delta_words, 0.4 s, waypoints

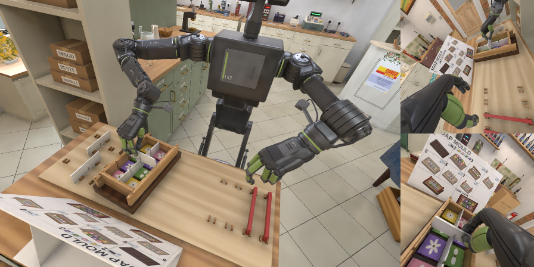R -188 525 500, 1 99 -15, -49 -12 -86, 0, tips 15 38 124, 24 52 126, 6 53 125, -10 43 56, -22 41 51. L 212 396 319, 0 100 0, 99 0 17, 60, tips 15 -9 125, 24 -84 125, 6 -84 126, -10 -40 66, -21 -39 59. Base. Camera 647, 6 64 77, 99 -10 0

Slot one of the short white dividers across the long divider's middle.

R down 31 away 1 ccw 1 open 1t502510496i498493497m500496498r500500500l500500500 L right 0 open 1t500500500i500500500m500500500r500500500l500500500 B500500500
